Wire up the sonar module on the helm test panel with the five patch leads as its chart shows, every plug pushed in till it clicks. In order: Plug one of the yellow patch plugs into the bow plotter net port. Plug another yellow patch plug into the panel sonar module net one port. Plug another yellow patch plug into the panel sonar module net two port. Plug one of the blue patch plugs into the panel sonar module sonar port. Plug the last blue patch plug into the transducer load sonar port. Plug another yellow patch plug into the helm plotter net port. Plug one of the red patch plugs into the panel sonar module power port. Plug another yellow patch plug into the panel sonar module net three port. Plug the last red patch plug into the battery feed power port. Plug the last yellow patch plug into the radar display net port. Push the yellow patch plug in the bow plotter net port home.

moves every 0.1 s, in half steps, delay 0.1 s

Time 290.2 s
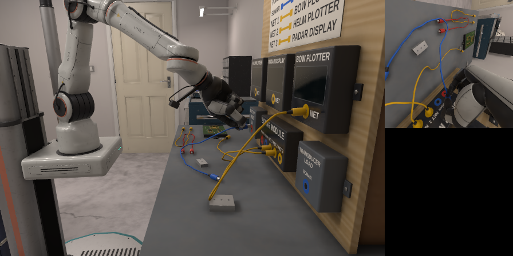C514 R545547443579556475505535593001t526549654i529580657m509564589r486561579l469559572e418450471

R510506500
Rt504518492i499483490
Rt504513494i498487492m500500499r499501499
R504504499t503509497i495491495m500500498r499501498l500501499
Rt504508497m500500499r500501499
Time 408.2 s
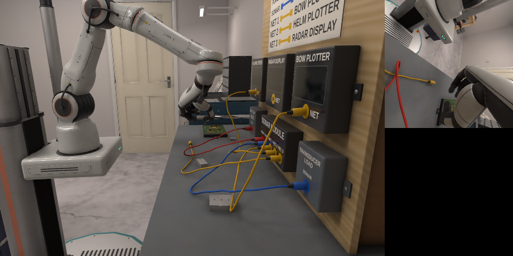C514 R509554504537579549413510549014t525541655i525592657m509561605r486557594l469555584e429454476

R478538513496468511500
R482540510496468511500
R488542509496470509500
R491544506494470509500
R497536505496476509500
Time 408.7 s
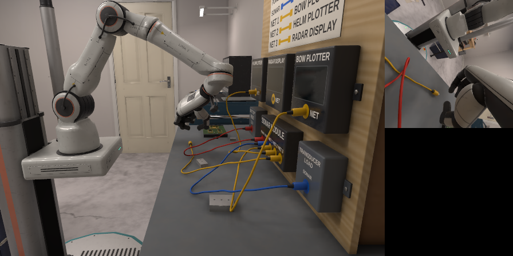C514 R502564507514583554402503521014t525541655i525592657m509561605r486557594l469555584e440460478

R501528504497482507500
hold
R502506500
hold
hold
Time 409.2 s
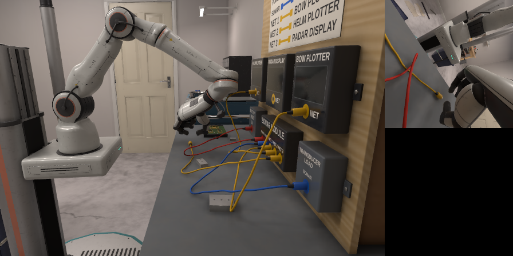C514 R501569507505585553401500510014t525541655i525592657m509561605r486557594l469555584e446464480

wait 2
R500512500514498499500
R498520498528498496500
R495526495534500497500
R495526495534500497500
R497526497534498497500
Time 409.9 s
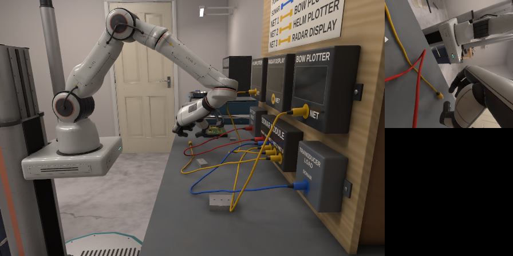C514 R499572508506575566400500509014t525541655i525592657m509561605r486557594l469555584e449466477

R498528498532498495500
R500530498518500498500
R500532498506500501500
R504526501
R504518501
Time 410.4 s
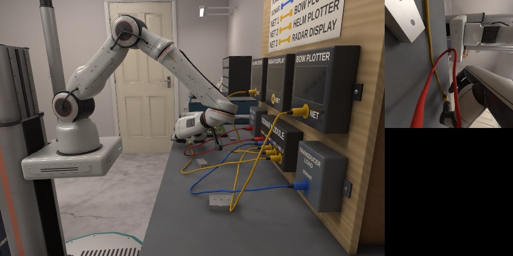C514 R498578508506558581400500508014t525541655i525592657m509561605r486557594l469555584e455473471

R504510499
hold
hold
Rt501502501i500497500
Rt501504500i501495500
Ri501495500
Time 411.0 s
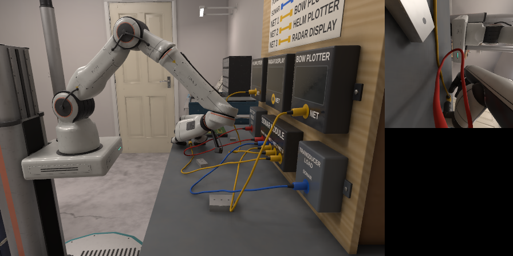C514 R498580508507559581400500508014t523542655i524592657m509561605r486557594l469555584e455474471

Rt501504500i501494500
hold
Rt501502500i501494499
Rt501503500i501494499
Ri500494500
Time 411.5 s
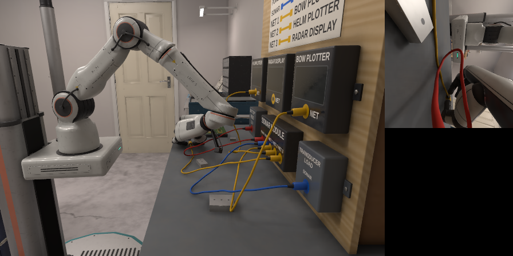C514 R498580508506559581400500508006t524546655i525586657m509561605r486557594l469555584e455474471

Rt500503500i500495500
Rt501502498i501497498r500500499
Rt502510495i502490494m500501497r500500496l501501497
Rt502516492i503484490m500500495l501501496
R504502499t502517492i504482490r500500496
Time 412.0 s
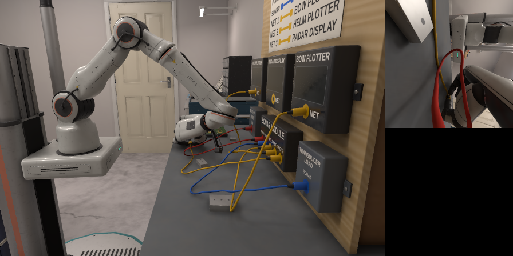C514 R498580508506559581400500508001t525549654i526582656m509562604r486557593l470555584e455474471

R504482499t502517493i504481490m500500495r500500496l501501496
R502460498m500500496r500500496
R487440488500506500500m500500496r500501496l501501497
R470424476500512500500t504513495i493487492m500500496r499501496l500501497
R455422460500520500500i492487492m500500496r499501496l500501497
